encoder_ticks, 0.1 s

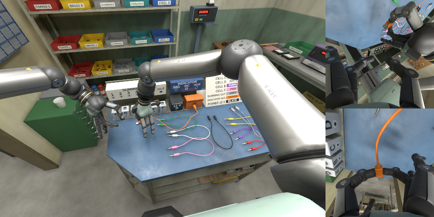R joints 101 11 -114 83 -58 18 -42, 565 22 967, -3 22 -97, -89 -44 -8, 10, tips 0 -16 128, 23 79 144, 0 12 130, -23 78 145. L joints 109 38 -127 86 -36 62 -109, 526 117 1055, -39 -66 -64, 23 -74 63, 26, tips 0 23 145, 23 -99 133, 0 -21 146, -23 -103 129. Torso joints 787. Base. Camera 135 -14 1514, 68 -13 -73, -19 -98 0
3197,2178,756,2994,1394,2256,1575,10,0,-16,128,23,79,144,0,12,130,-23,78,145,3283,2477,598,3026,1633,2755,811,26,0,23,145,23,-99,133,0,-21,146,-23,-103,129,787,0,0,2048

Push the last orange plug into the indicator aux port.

3251,2239,732,3152,1437,2202,1391,0,0,-2,120,23,78,145,0,-11,115,-23,78,145,3242,2448,599,2981,1734,2819,664,26,0,23,145,23,-103,128,0,-20,146,-23,-103,129,787,0,0,2048
